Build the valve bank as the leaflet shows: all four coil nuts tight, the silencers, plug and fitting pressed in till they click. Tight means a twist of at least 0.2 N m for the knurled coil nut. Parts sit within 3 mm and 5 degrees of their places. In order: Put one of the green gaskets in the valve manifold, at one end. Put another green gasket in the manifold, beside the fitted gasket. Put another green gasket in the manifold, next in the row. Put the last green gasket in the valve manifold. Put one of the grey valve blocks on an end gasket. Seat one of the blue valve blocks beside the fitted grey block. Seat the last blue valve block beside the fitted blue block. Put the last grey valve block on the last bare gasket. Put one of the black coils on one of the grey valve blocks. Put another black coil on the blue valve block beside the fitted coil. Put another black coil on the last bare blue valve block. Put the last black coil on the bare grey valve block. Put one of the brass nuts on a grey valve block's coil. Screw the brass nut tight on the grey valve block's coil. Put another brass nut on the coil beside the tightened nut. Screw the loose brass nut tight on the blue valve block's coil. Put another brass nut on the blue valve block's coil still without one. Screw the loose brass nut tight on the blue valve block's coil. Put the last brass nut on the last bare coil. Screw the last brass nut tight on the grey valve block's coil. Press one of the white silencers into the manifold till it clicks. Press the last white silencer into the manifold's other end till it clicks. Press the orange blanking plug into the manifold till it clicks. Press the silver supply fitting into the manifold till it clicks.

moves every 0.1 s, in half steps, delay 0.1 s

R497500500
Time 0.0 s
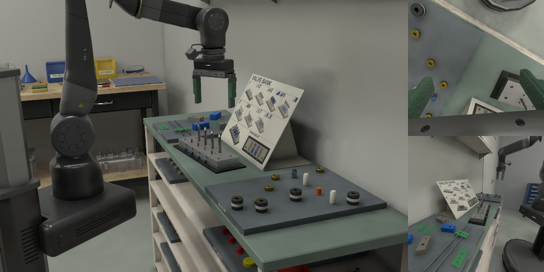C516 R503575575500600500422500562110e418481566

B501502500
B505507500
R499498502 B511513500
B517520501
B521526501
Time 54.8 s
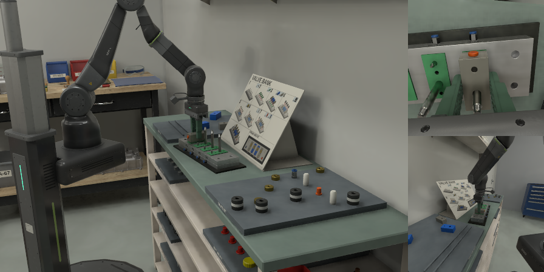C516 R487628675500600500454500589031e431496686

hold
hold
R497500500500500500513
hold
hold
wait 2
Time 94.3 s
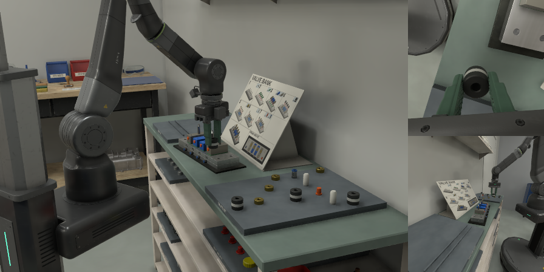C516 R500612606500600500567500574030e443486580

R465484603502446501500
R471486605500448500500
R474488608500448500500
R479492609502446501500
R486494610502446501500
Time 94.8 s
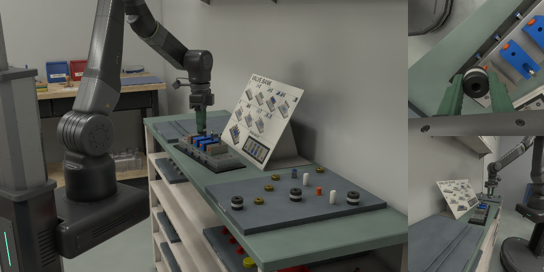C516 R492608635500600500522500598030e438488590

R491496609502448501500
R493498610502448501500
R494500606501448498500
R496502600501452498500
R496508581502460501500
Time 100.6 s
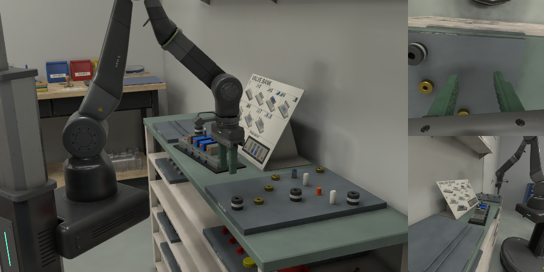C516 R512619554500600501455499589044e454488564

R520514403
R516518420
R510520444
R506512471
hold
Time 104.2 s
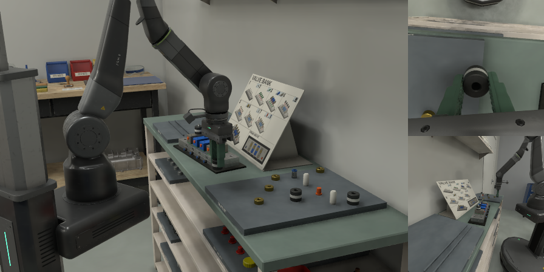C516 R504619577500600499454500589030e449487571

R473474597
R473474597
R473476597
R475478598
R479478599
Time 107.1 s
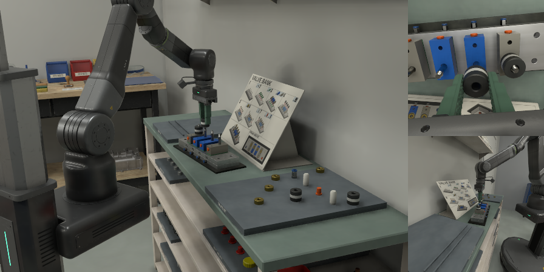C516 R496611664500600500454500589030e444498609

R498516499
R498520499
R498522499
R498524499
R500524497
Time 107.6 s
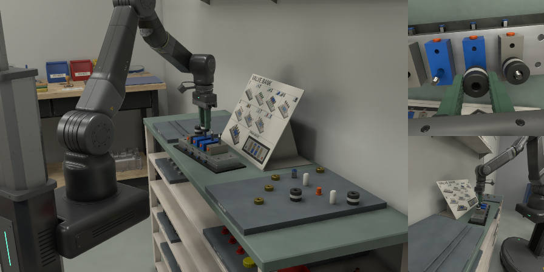C516 R495616664500600500454500589030e445500612

R500520497
R498516499
R498508499
hold
hold
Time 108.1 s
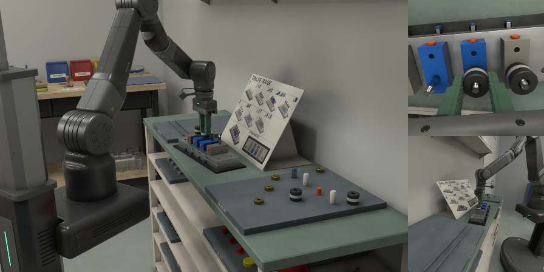C516 R495621664500600500454500589029e446502614

R500500497500500500514
hold
hold
hold
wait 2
R498480499
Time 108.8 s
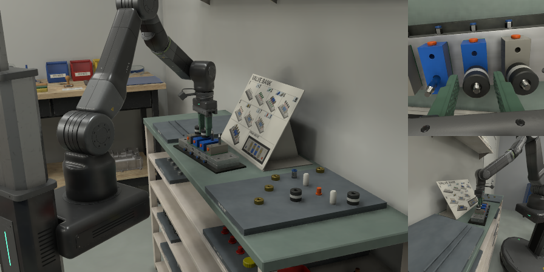C516 R496621664500600500454500589043e446502614

R498450499
R508432481
R522434454
R537456429
R543486412
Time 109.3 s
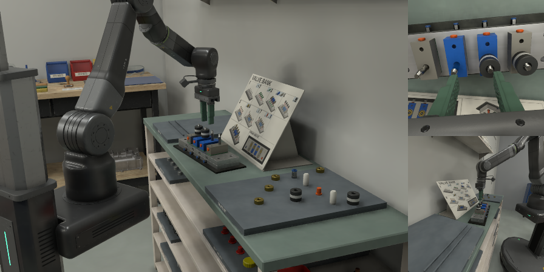C516 R499608657500600500454500589043e444496606

R547506404
R548510403
R548510403
R548510403
R548512403
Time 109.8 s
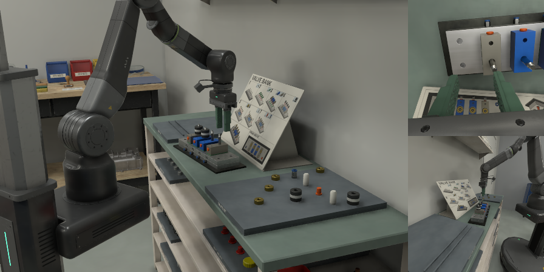C516 R513610631500600500454500589043e450493595

R548512403
R548512403
R548512403
R548512403
R548512403
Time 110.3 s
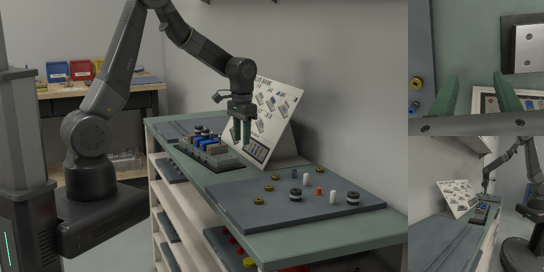C516 R527613604500600500454500589043e458494585

R547512404
R547512404
R547510404
R547510404
R548510403
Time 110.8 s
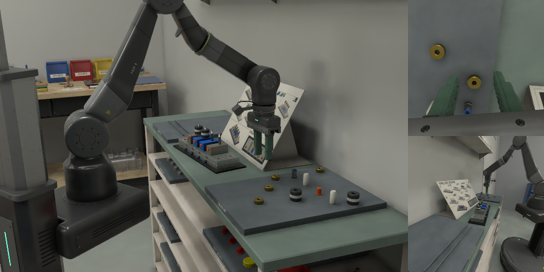C516 R540617577500600500454500589043e469497575

R547512404
R546512406
R543512409
R537516419
R530520437
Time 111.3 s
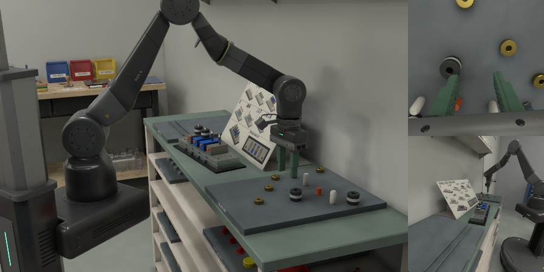C516 R554621550500600500454500589043e481504563

R519516461
R505508484
hold
hold
hold
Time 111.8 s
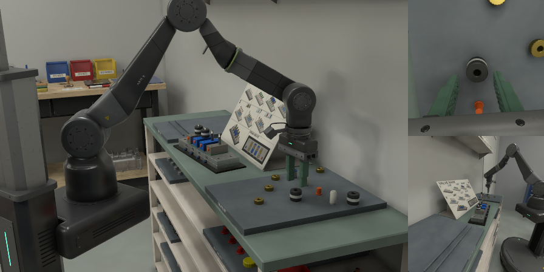C516 R558624543500600500454500589043e486508559

hold
hold
R496498502
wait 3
R497518500
R497536500
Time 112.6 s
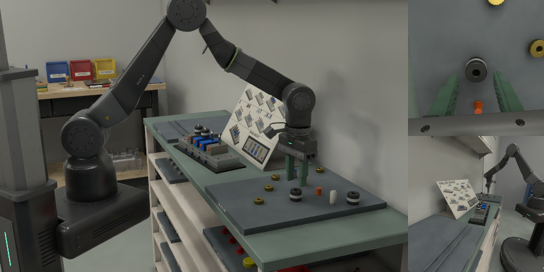C516 R557624544500600500454500589043e486508559

R499542502
R499536502
R497522500
hold
hold
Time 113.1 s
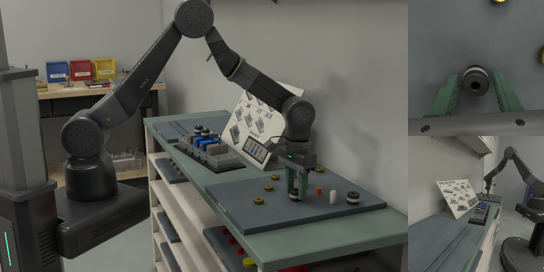C516 R557634544500600500454500589043e490512559

hold
R498498499500500500460
R498498499500500500460
R497498500501500498460
hold
R497498500500500500465
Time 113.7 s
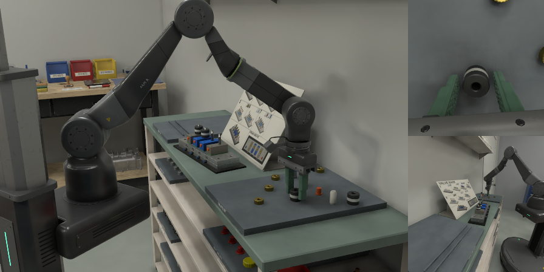C516 R557633544500600500454500589035e490512559

hold
R497494503
R485480519
R471466539
R456464560
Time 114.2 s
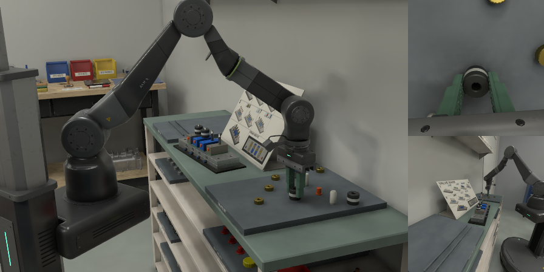C516 R556632545500600500454500589030e489511560

R447468575
R442472581
R442472581
R442472581
R442474581
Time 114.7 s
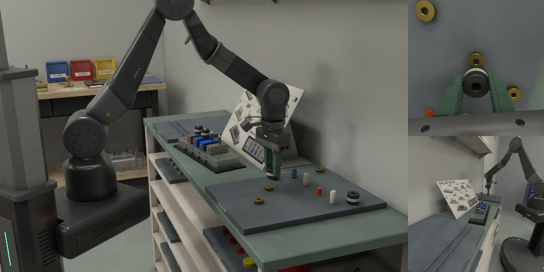C516 R542624565500600499454501589030e475500570

R442474581
R442472581
R442472581
R440472583
R440474583
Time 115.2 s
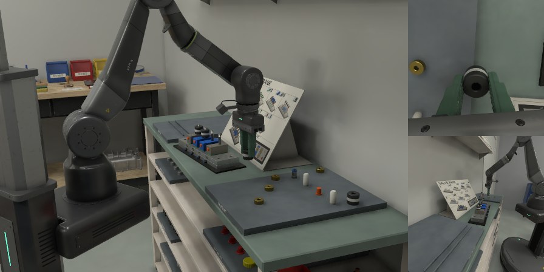C516 R527616588500600499454501589030e461493578

R443474583
R446476585
R449478588
R457482591
R463486593
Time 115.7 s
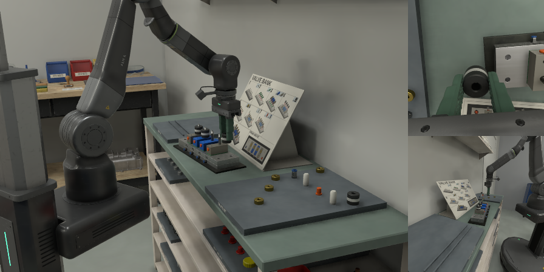C516 R512610612500600499454501589030e448489585

R469492596
R475494598
R480498597
R482502591
R486508574
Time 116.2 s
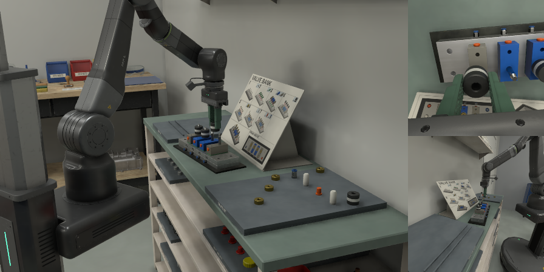C516 R504608639500600499454501589030e445492596

R490512554
R494508526
R498502506
hold
hold
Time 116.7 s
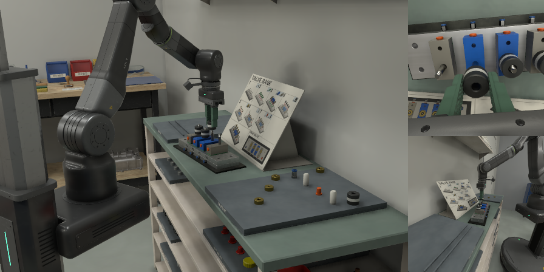C516 R502610652500600500454500589030e446496603

hold
hold
hold
R500498497
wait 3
R498502499
R498506499
R498512499
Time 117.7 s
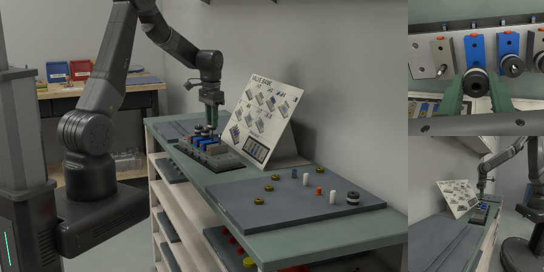C516 R502611652500600500454500589030e446496603

R498518499
R498520499
R498522499
R498524499
R498524499
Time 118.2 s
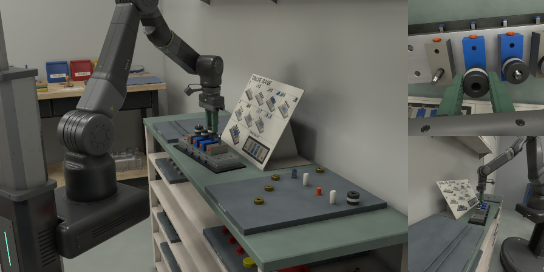C516 R502616652500600500454500589030e448498606

R500520497
R500514497
R498506499
hold
hold
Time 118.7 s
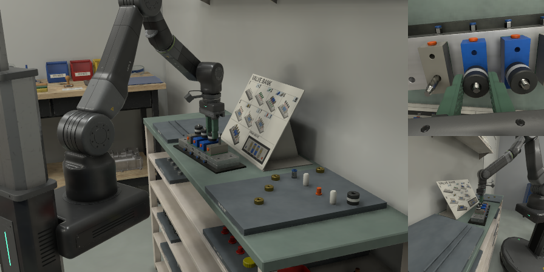C516 R502621652500600500454500589030e450499608

R498500499500500500514
hold
hold
hold
R500492497
R500464497
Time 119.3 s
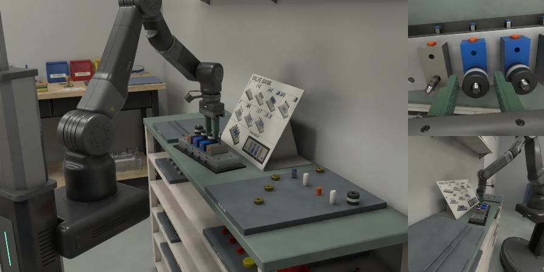C516 R502621652500600500454500589044e450500608

R503436493
R520432472
R540444447
R556472427
R564496418
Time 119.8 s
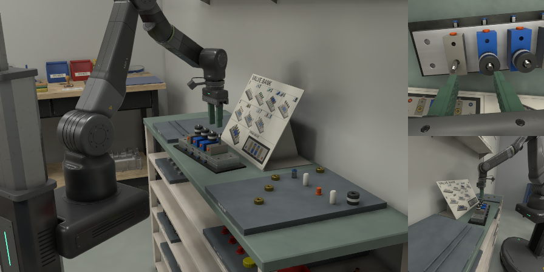C516 R507608646500600500454500589044e447494600

R567508415
R568510413
R566512412
R565512414
R565510414
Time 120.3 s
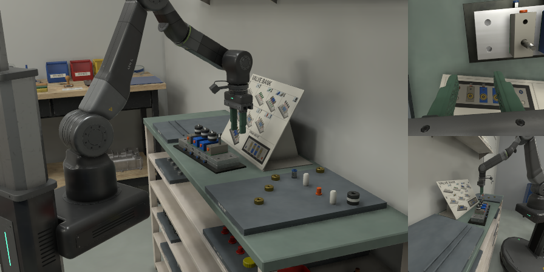C516 R526609622500600500454500589044e458495592

R565510414
R567510415
R567510415
R565510414
R565510414
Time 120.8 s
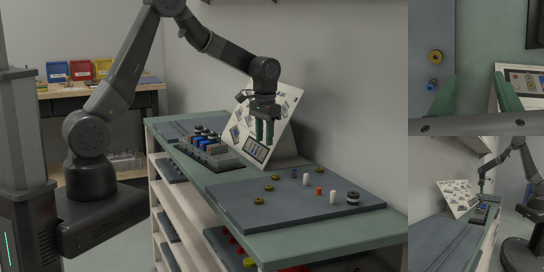C516 R545613598500600500454500589044e471500583

R565510414
R565510414
R565510414
R565510416
R565510416
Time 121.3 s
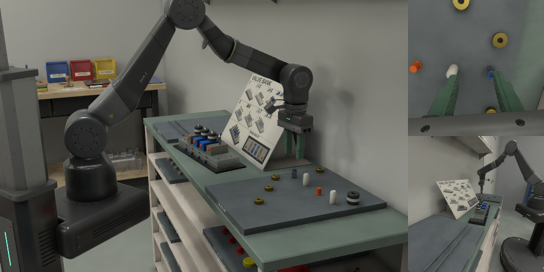C516 R564616574500600500454500589044e485509574

R567510415
R565510414
R564510415
R562510417
R560512423
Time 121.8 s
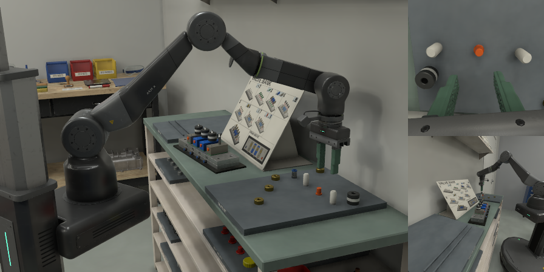C516 R583619550500600500454500589044e499523562

R549518437
R535520454
R516512474
hold
hold
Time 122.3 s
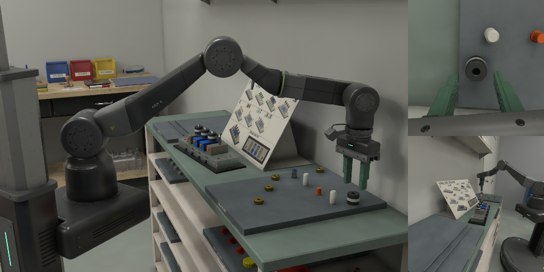C516 R595624535500600500454500589044e508537555

hold
hold
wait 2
R496496502
hold
hold
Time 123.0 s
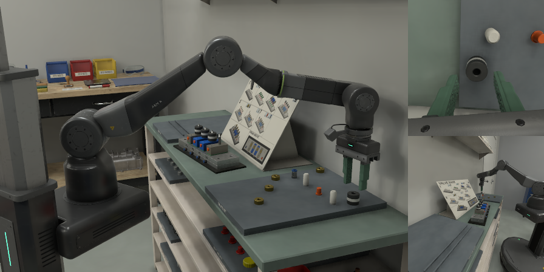C516 R595624535500600500454500589044e508537555

hold
R496518499
R496538499
R497544497
R496536499
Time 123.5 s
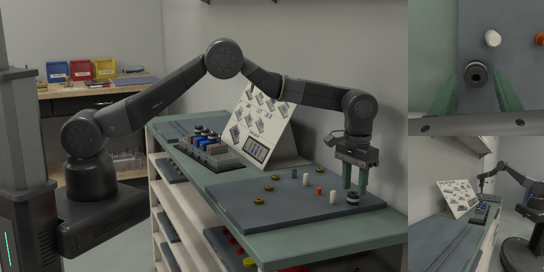C516 R595629535500600500454500589044e509538555

R497520500
R497504500
hold
hold
R498496499500500500460
R498496499500500500460
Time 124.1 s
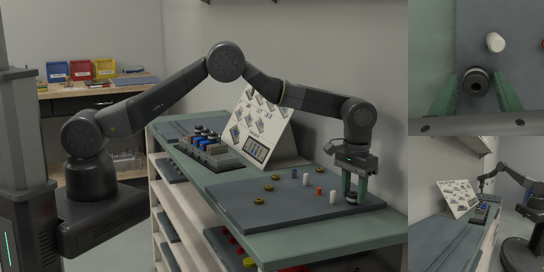C516 R594634535500600500454500589044e510540555

R497498500500500500460
R497500500500500500462
hold
hold
R496494502
R486474511
